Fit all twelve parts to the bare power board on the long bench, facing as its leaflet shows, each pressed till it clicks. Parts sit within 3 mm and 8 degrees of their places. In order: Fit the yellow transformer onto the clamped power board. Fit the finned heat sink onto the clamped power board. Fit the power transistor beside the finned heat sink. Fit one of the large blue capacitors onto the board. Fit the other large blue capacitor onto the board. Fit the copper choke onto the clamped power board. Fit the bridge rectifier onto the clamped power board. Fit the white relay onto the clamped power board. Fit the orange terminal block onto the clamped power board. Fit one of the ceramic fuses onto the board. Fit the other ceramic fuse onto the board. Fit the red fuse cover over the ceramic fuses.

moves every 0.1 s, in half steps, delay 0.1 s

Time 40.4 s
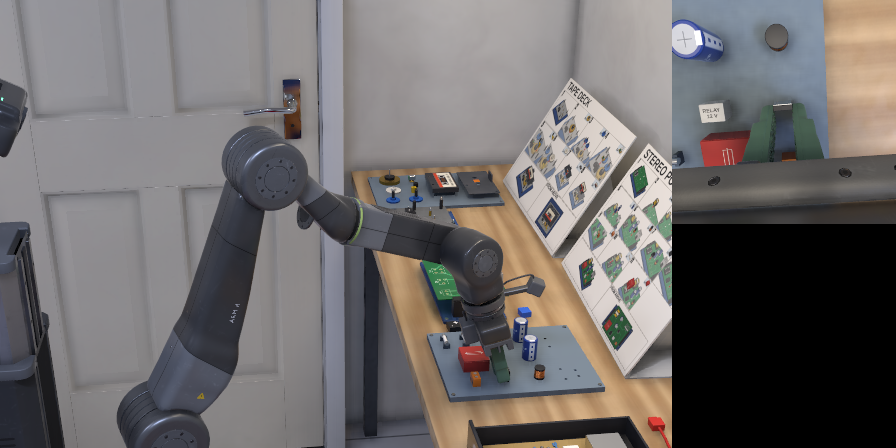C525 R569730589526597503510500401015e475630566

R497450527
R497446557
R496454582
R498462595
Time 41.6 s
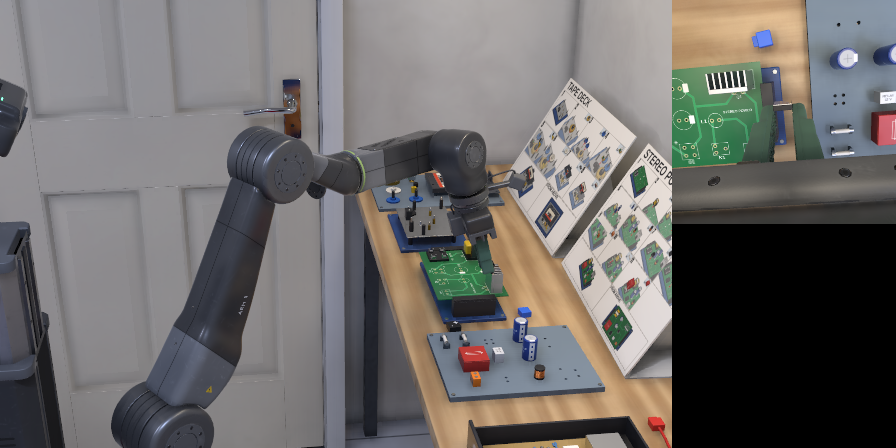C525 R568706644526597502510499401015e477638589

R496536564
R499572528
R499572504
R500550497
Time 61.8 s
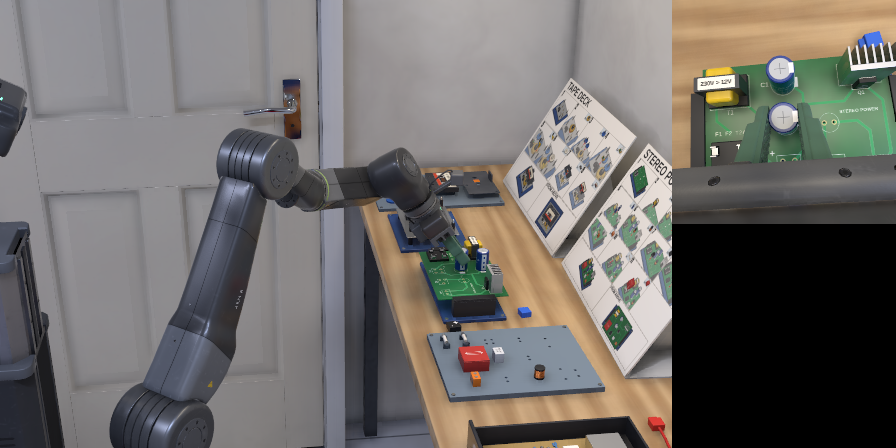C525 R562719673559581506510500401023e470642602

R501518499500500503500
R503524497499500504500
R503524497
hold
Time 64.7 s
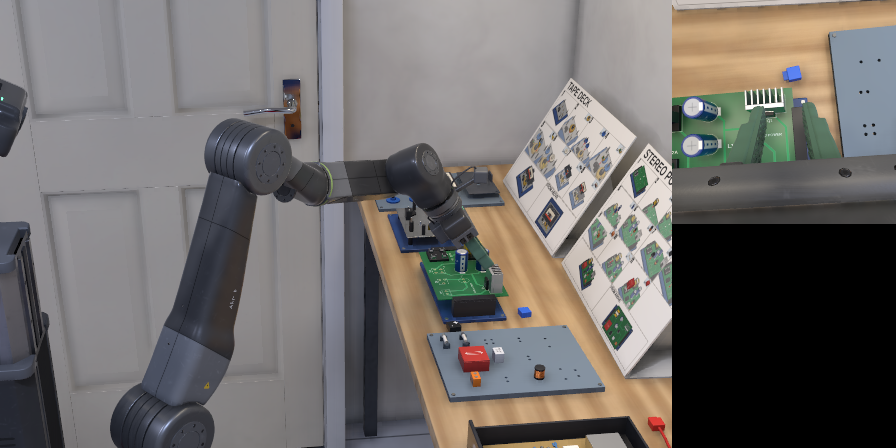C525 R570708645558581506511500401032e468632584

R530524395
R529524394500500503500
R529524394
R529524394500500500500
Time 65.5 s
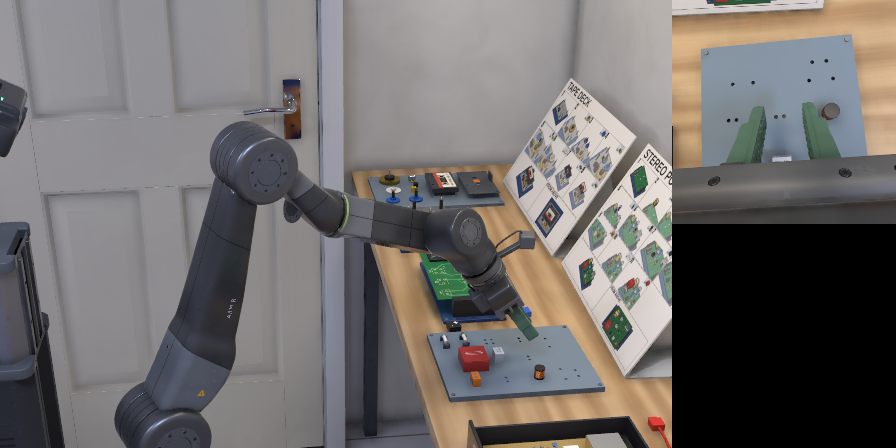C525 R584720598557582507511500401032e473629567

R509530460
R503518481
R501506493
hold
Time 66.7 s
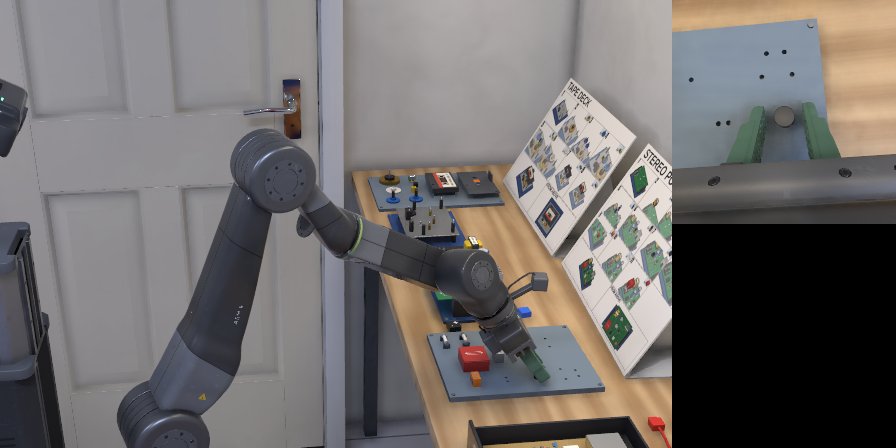C525 R585731591557582506511500401032e478631567

R500500497500500500468
hold
R500502497
hold
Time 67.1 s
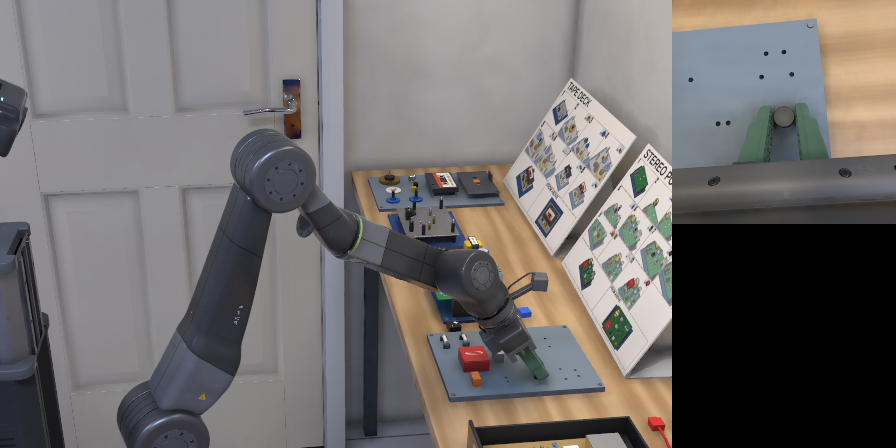C525 R586731591557582506511499401017e478631567

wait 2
R499486499
R497468503
R490456526
R479458553
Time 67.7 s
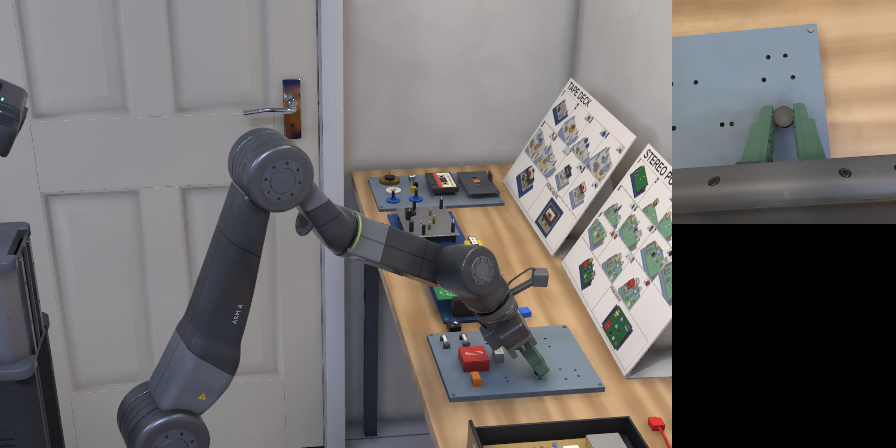C525 R585726592557582506511499401016e475630567

R471470579
R468482589
R465488595
R465490595503500500500
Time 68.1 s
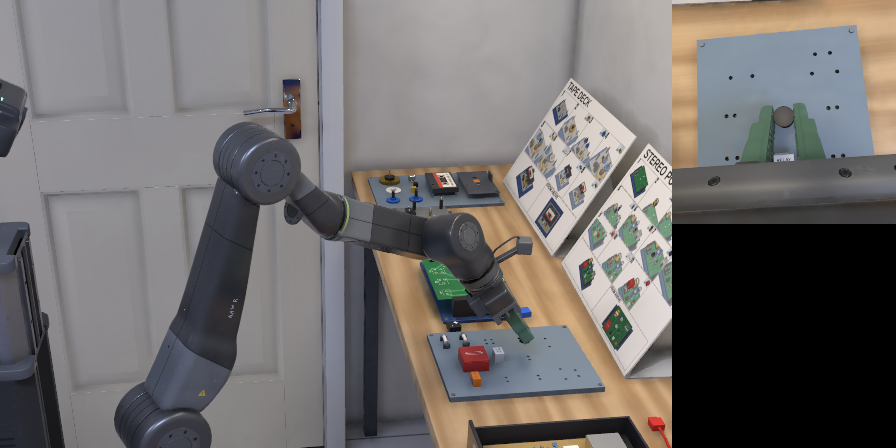C525 R579721609557582505511499401016e471630572

R467490597
R465490595
R464490597
R465490595
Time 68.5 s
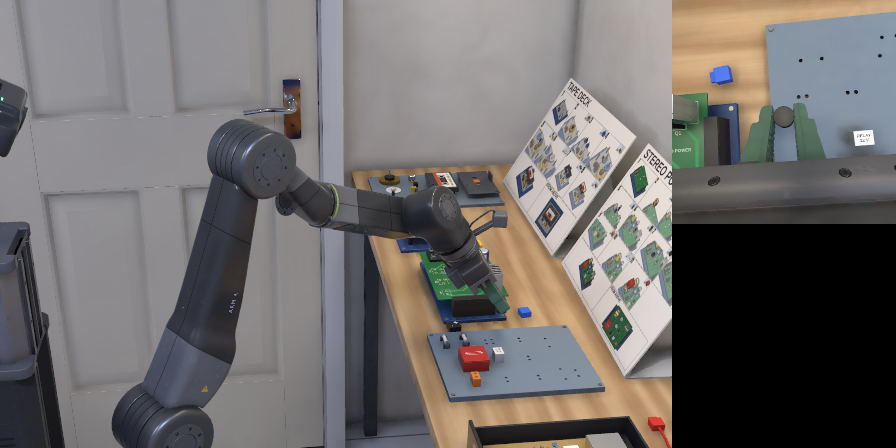C525 R572718630557582506510500401016e469631580

R467490597
R465490595
R465494592
R470500584
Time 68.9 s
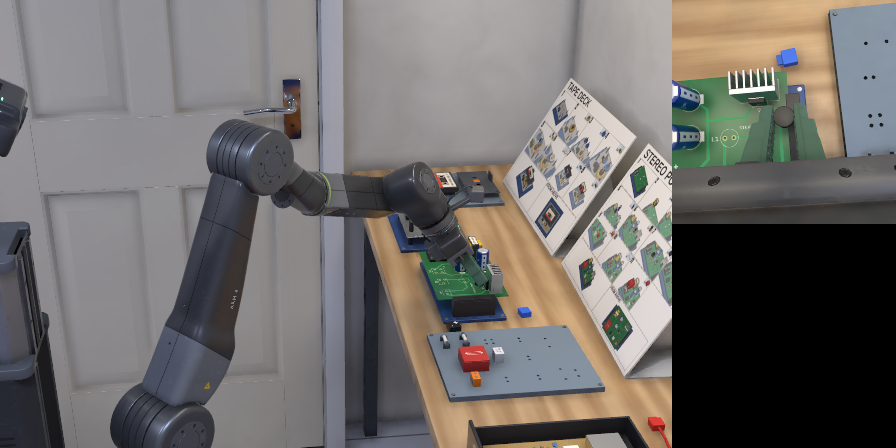C525 R566716649557582506510500401016e468634587

R480514555
R490526523
R497520503
hold
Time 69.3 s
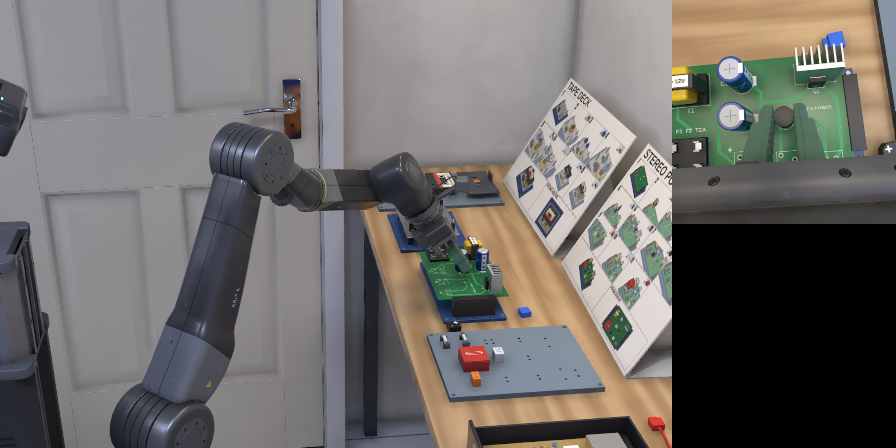C525 R562720662557582506510500401016e469637595

R498500496
hold
hold
R500502497
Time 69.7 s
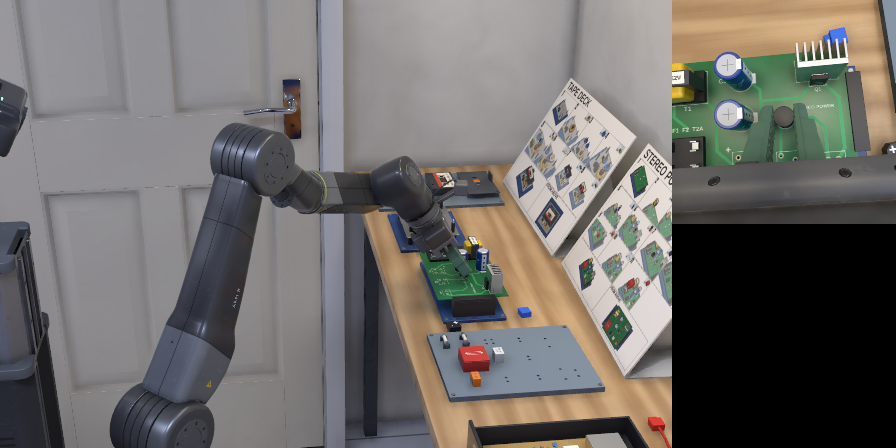C525 R562720662557582506511500401016e469637595

R500506497
R500508497
R497508497
R497512497
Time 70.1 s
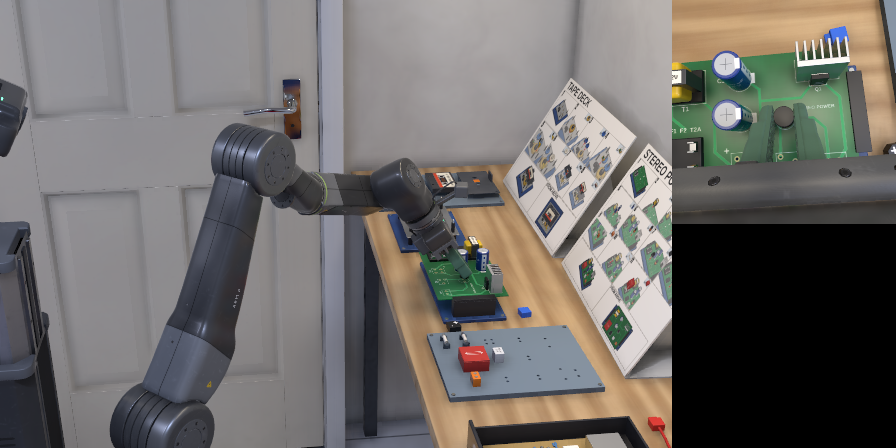C525 R562721662557582506511500401016e469638595

R499516499
R500512497
hold
hold
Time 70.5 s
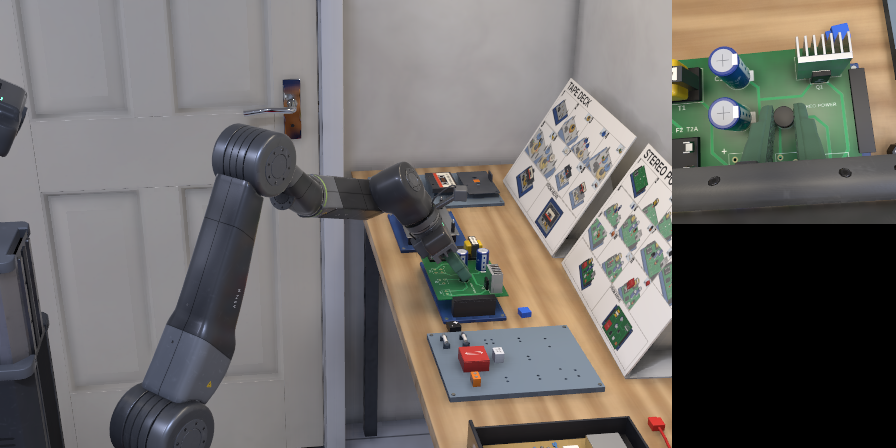C525 R562722662558582506511500401016e469638596

R500514497499500504500
R503522497
hold
R503522497
R503520497
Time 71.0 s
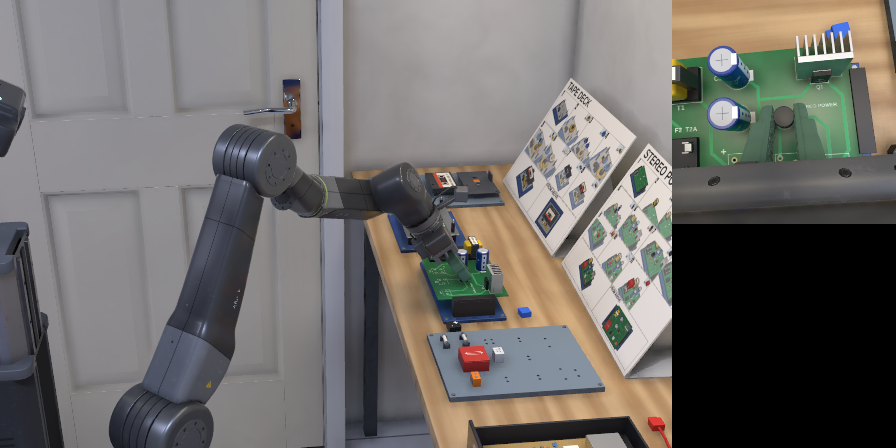C525 R562723662557582507511500401017e470638596

R503520497499500504500
hold
hold
R500508497500500500500
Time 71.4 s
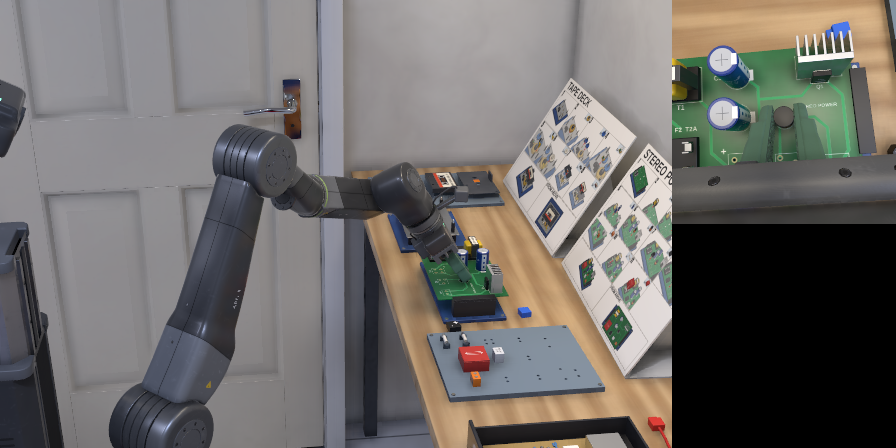C525 R562723662557582506511500401016e470638596

R497496497
R497494497500500500500
hold
hold
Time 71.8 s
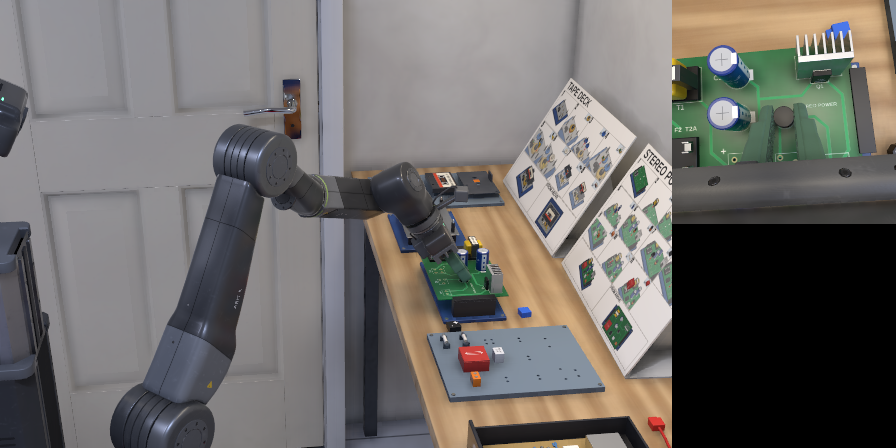C525 R562723662557582506511500401016e469638596

R497494497501500499510
hold
hold
hold
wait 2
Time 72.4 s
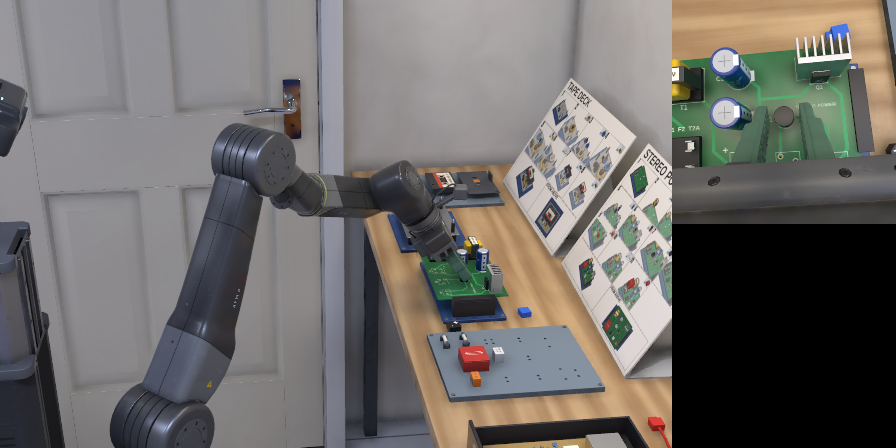C525 R562722662557582507511500401026e469638595

R500494497
R498480496
R495466488500498500503
R493458472499496501500
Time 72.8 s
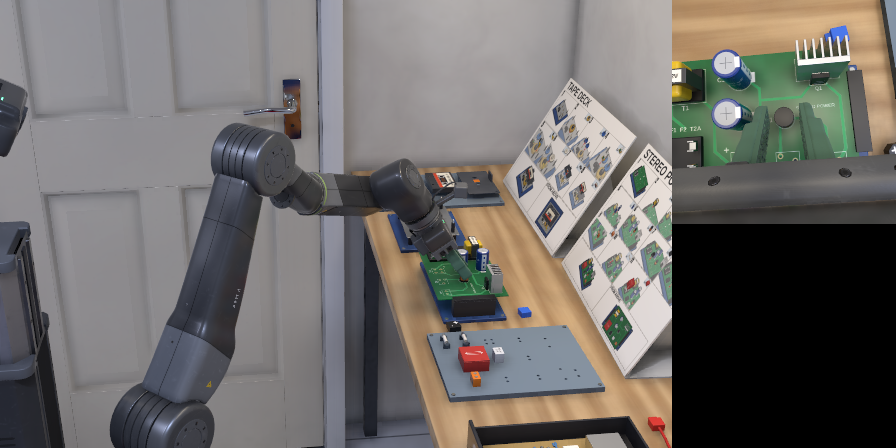C525 R562719661557582507511500401026e468636594

R487470448499494501500
R482498424500494500500
R480518412500494500500
R480526409499494501500
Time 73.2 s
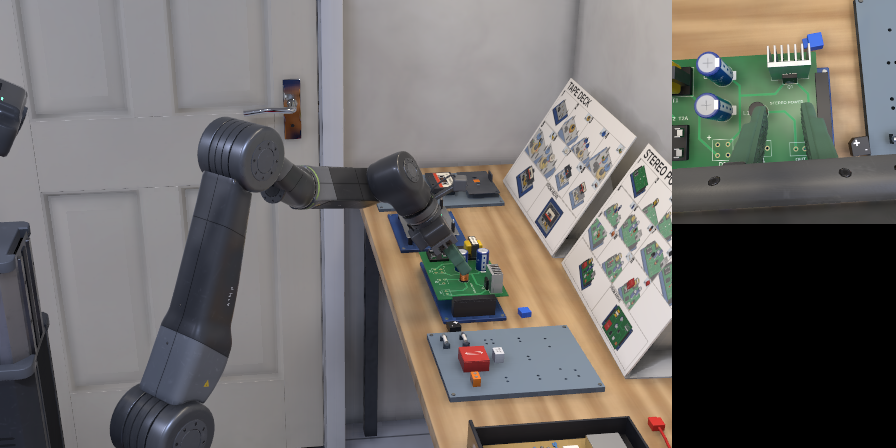C525 R559715649556582509515500401029e463630583

R480532415500494503500
R481542426500494503500
R487544448500494500500
R495540476500496500500
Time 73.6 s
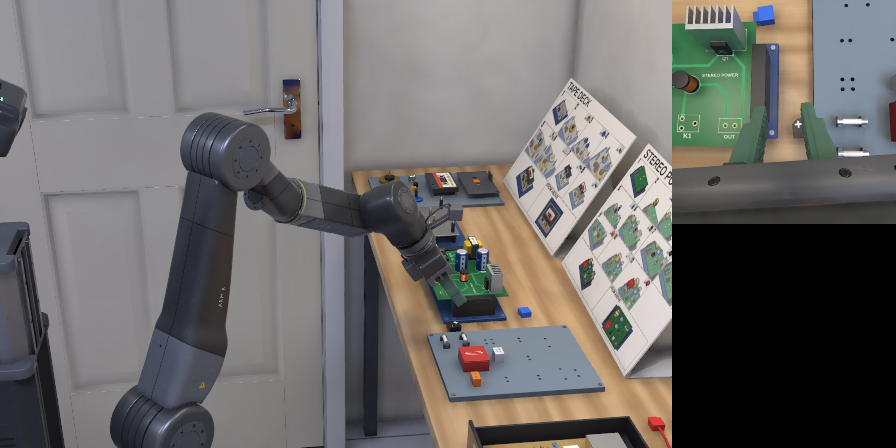C525 R555721634555583511519500402029e461627576

R498530493
hold
hold
R499500499
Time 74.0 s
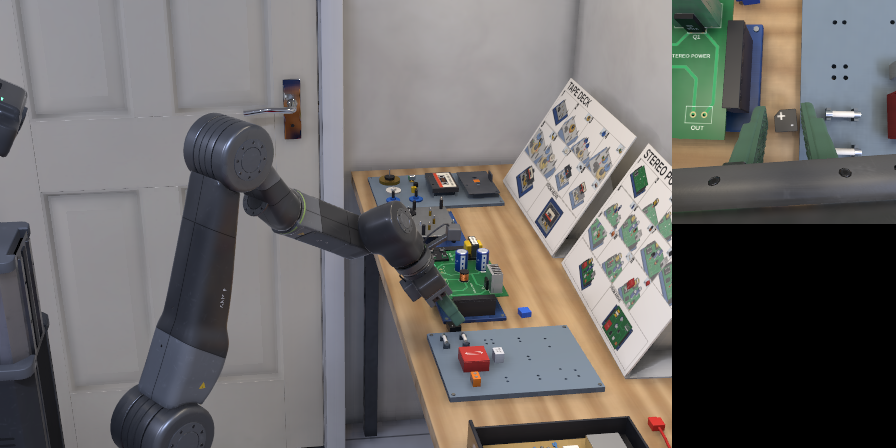C525 R554728631555583512521500402029e462628576

hold
R499504499
R500512497
R500518497
R500518497
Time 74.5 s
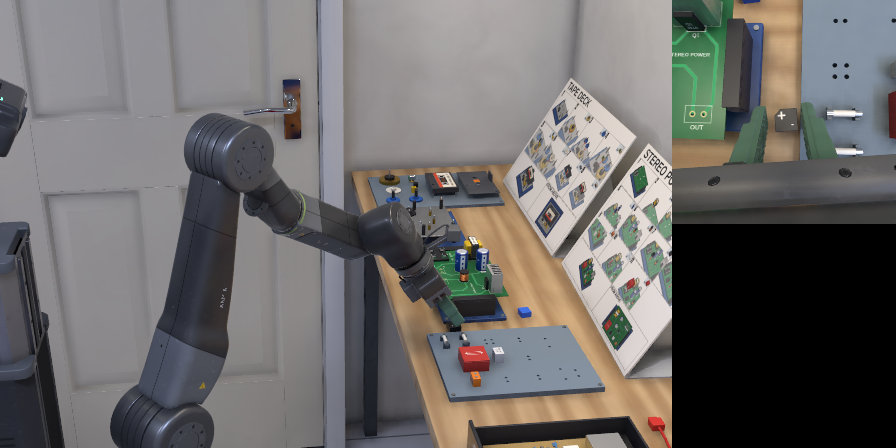C525 R554729631555583512521500402029e463628577

R500514497
hold
hold
hold
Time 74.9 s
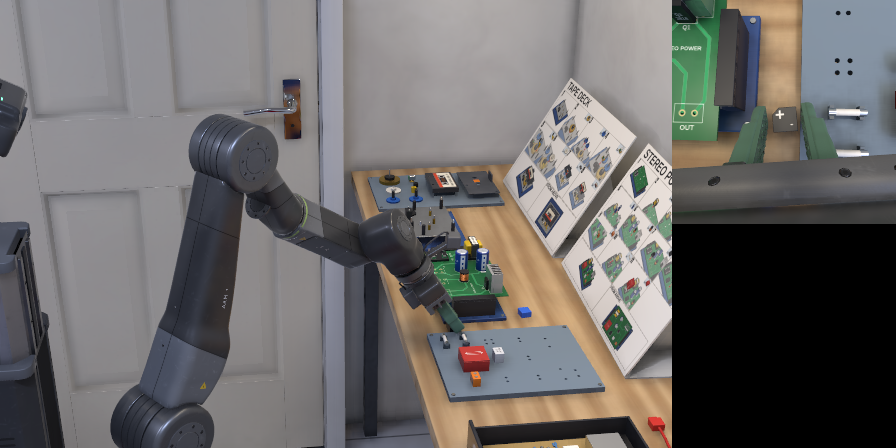C525 R555731631555583512521500402029e464629578

R499500499500500500470
hold
hold
hold
hold
